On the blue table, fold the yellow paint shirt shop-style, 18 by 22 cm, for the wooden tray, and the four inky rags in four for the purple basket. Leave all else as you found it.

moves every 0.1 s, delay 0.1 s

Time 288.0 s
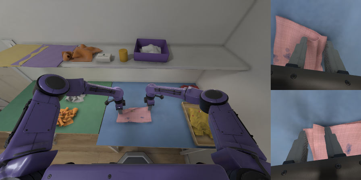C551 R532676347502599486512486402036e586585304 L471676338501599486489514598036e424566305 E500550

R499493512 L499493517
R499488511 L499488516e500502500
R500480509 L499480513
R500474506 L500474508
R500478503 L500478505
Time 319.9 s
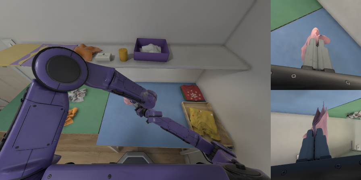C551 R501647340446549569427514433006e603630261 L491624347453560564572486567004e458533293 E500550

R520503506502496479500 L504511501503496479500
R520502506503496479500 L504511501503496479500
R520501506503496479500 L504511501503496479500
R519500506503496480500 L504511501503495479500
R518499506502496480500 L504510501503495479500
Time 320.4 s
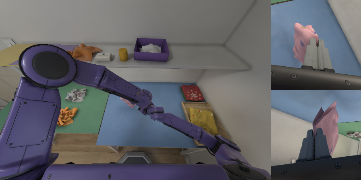C551 R510647343459561568440538430006e607624267 L493629347469570565559461571004e451534295 E500550

R517498507502496479500 L504510501503495479500e480504505
R516497507502497479500 L504510502503496479500e478505506
R516496507503497479500e496495512 L504510502503496479500e479506506
R515495507503496479500e495496511 L504510502503496479500e479507505
R515494507503496480500 L505509501503496480500e480508505
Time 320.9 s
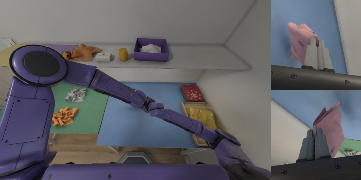C551 R516646345473567569455554429006e606621272 L494633348484573566542445572004e443536297 E500550

R514493507503496480500 L505509501503496480500
R512493507503497480500 L505509501503496479500
R511491507503497479500 L504509502503495479500
R510491507503497479500 L504508502503495479500
R509490507503496479500 L504508502503496479500
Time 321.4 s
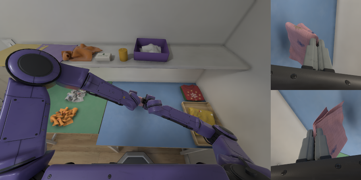C551 R521643349490570571478568430006e604619277 L496636349502572569517431571004e435540299 E500550

R508493506503497480500e489499511 L504510501504496480500
R505506504505498485500e493503504 L502520500506497485500
R503522500508499490500e497507495 L501531498508498490500
R501536495509500495500e502509489 L500540493509499494500e504542516
R500542489509500498500e503511485 L500543488508500497500e508543515
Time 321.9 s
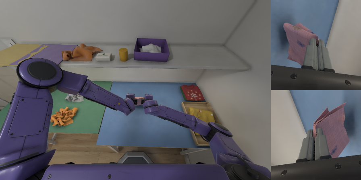C551 R523649349500564577492576436006e601620278 L497647348512564576503424564004e431550303 E500550

R498540478e505509486 L499541477506500499500e508539512
R497536467e506504490 L498536467
R496532459e506498496 L497532459
R496531456499500500500e505495501 L496530456500500500500
R496531456498500500500e502494504 L496530456498500500500
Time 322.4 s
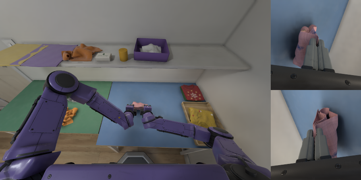C551 R522663335500561579492579439006e603621275 L496661335512561578502421561004e434564307 E500550

R497530457497500500500e500495506 L496530457
R497526464497500500500e499495507 L497525464497500500500
R498520472e498496508 L498519471
R499512482 L499512482
hold
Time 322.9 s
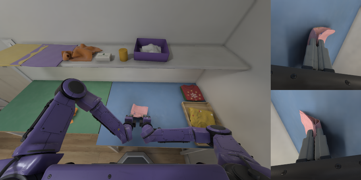C551 R521672324500563577492577437006e603619278 L495669323512564576502423564004e437574308 E500550

hold
hold
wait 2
R500490504497499500500 L500490505498500500500
R500479509495499500500 L500478510495500500500
R501463516491499500500 L500462517492500501500
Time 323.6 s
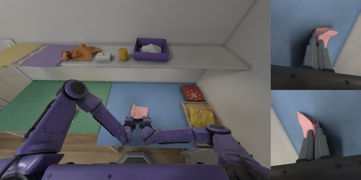C551 R521670324500565576492575435006e603618278 L495667323512565575502424565004e436571307 E500550

R502452520489500500500 L501451520489501501500
R502444521488500501500e505478515 L502443522487501501500e473438484
R501440520487500501500e503478515 L503439520486501501500e472441479
R501438518488499501500e500477516 L503436518487501501500e473445476
R502437516489499501500e498474518 L503435517489501500500e476450474
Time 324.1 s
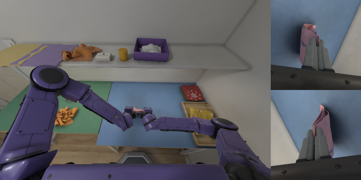C551 R521651331499576565492565425006e605609284 L495648331511576564504435576004e426548301 E500550

R502437515490499501500e497472520 L504435516490501500500e480457473
R503437514490500501500e496470520 L505435516491500500500e483464474
R504436513490500500500e495467520 L506434514491500501500e485470476
R505435512491500500500e495464519 L506434513491500501500e488475479
R505434509491499500500e496460518 L506434511491500501500e490480482
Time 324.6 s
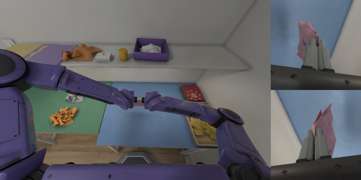C551 R523626337498584554491554416006e604597292 L497622337511584554505446584004e419533291 E500550

R505434507491499501500e496457516 L505434508491501500500e492483483
R504433504e496454514 L505433505493501500500e494484484
R504432502e496453511 L504432502e497483484
R503432501500500500500e496453508 L504432500499500500500e498482483
R503431500503500500500e496453505 L503431499503500500500e499482481
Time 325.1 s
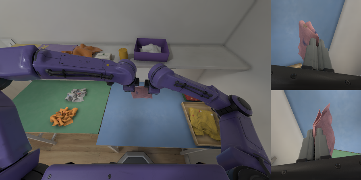C551 R525596339497588547492546412006e602579297 L499593340511588545506454588004e417526284 E500550

R503431499505500499500e496454502 L503431499505500500500e500482480
R503431499506501499500e495454500 L503431499506499500500e502482480
R503431499506501499500 L503431499507499499500e503482481
R503431499506500500500e496449492 L503432498507499499500e505483482
R504430500507500500500e496450489 L504432498507500499500e507484483
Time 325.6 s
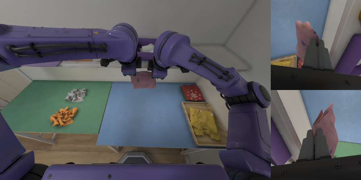C551 R526571339498585552492552415006e601560297 L500568340511585552505448585004e417519277 E500550

R505430501508500499500e495455488 L505432500508500500500e510485484
R507431506511500499500e495461488 L507432505511500499500e512486486
R509432513515500499500e495468489 L509433512514499499500e515488489
R511434522517501499500e493479494 L512437521517499498500
R514438531519501499500e492487498 L514441530518499498500
